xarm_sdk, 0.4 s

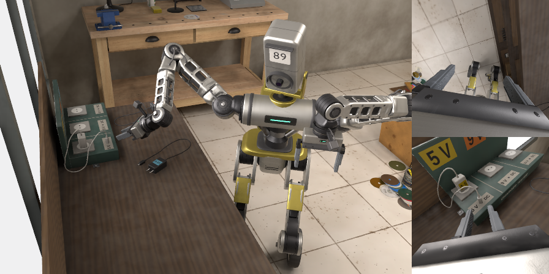R 173 -613 887, -8 -84 -53, -100 10 -1, 33. L 387 116 1011, 0 0 -100, 0 -100 0, 110. Base. Camera 1408 -64 1760, -82 -14 -56, -18 98 2
right.set_servo_cartesian([173.3, -612.6, 887.1, -179.3, -57.8, -96.2])
right.set_gripper_position(259)
left.set_servo_cartesian([386.7, 115.7, 1010.5, 180.0, 0.0, 0.1])
left.set_gripper_position(850)
base.move(0.0, 0.0, 0.0)

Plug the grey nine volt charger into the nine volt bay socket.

right.set_servo_cartesian([174.2, -608.3, 890.1, -179.4, -57.8, -96.1])
left.set_servo_cartesian([386.7, 115.5, 1010.5, 180.0, 0.0, 0.1])
